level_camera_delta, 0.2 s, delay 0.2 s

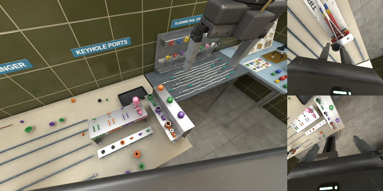R 164 167 228, 0 100 0, 99 0 14, 110. L -579 585 -122, 0 100 0, -35 0 -94, 33. Base. Camera 690, 0 79 61, 100 0 0

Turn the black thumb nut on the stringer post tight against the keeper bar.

R500500500 L500500499500527500486 B500500500
